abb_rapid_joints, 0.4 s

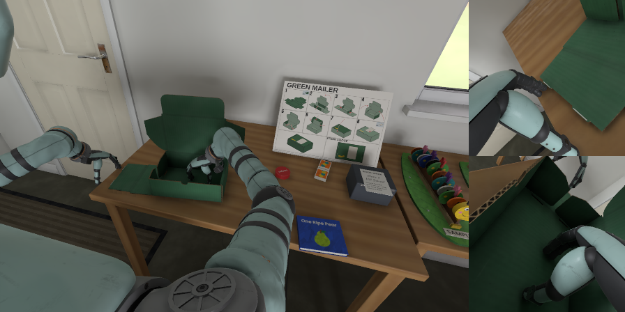R joints 77 25 -49 58 111 -79 -29, 609 -6 775, 0 0 -100, 5 100 0, 54, tips 12 6 105, 18 72 105, 4 73 105. L joints 30 58 -13 110 74 -86 58, 534 311 784, -6 -10 -99, -100 5 5, 81, tips 12 11 103, 18 -89 104, 4 -89 105. Torso joints 155. Base. Camera 42 -263 1323, 79 19 -58, 26 -97 3
T_ROB_R: MoveAbsJ [76.8,25.4,-49.3,57.9,111.1,-79.2,-29.2], vmax, fine, tool0;
T_ROB_R: g_MoveTo 54.2;
T_ROB_R: Set_thumb [12.2,5.9,104.7];
T_ROB_R: Set_index [17.5,72.3,105.1];
T_ROB_R: Set_middle [3.9,73.0,104.6];
T_ROB_L: MoveAbsJ [30.3,57.9,-12.9,110.3,73.8,-85.9,58.0], vmax, fine, tool0;
T_ROB_L: g_MoveTo 80.6;
T_ROB_L: Set_thumb [12.3,10.7,103.1];
T_ROB_L: Set_index [17.5,-89.2,104.1];
T_ROB_L: Set_middle [3.9,-89.3,105.1];
Set_torso [155.3];
Set_base [0.0,0.0,0.0];

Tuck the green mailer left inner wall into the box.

T_ROB_R: MoveAbsJ [75.9,24.9,-49.2,56.7,110.6,-78.4,-30.9], vmax, fine, tool0;
T_ROB_R: g_MoveTo 55.6;
T_ROB_R: Set_thumb [13.0,5.4,105.0];
T_ROB_R: Set_index [17.4,73.3,105.6];
T_ROB_R: Set_middle [3.9,73.3,105.0];
T_ROB_L: MoveAbsJ [35.6,57.6,-20.2,111.6,68.3,-95.6,63.2], vmax, fine, tool0;
T_ROB_L: g_MoveTo 80.2;
T_ROB_L: Set_thumb [12.4,10.7,103.5];
T_ROB_L: Set_index [18.1,-89.7,104.2];
T_ROB_L: Set_middle [4.0,-89.3,105.0];
Set_torso [154.3];
